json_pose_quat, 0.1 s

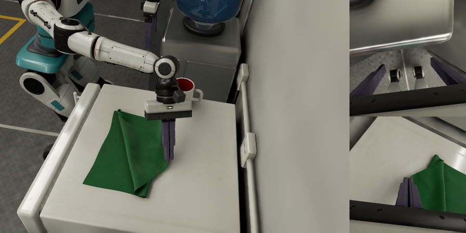R 601 -646 35, 16 -47 -87, -94 -33 1, 2. L 437 -61 75, 0 0 -100, 0 -100 0, 128. Camera 616 -1170 717, -2 71 -70, 99 12 10
{"right": {"position": [0.601, -0.646, 0.035], "rotation": [0.150, 0.791, -0.557, 0.205], "gripper": 0.002}, "left": {"position": [0.437, -0.061, 0.075], "rotation": [0.000, -1.000, 0.000, 0.000], "gripper": 0.128}}

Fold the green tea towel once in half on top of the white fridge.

{"right": {"position": [0.584, -0.655, 0.070], "rotation": [0.122, 0.786, -0.571, 0.203], "gripper": 0.001}, "left": {"position": [0.436, -0.060, 0.075]}}
